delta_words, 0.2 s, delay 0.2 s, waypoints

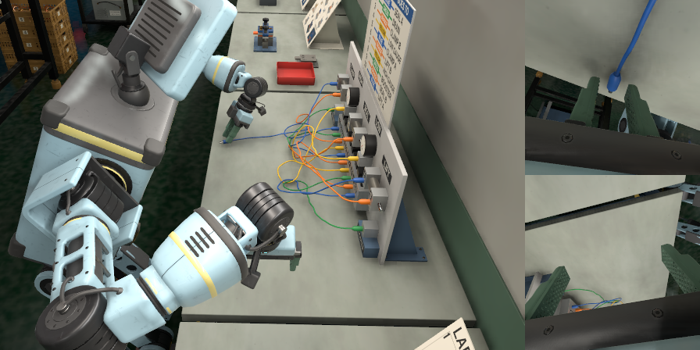R 14 672 602, 0 94 33, -100 0 1, 110. L -105 886 1394, -48 86 -17, 33 -1 -94, 32. Base. Camera 912, 1 60 80, 100 -2 0

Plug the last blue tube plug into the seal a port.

R down 1 near 1 L left 1 down 9 tipaway 0 B500500500
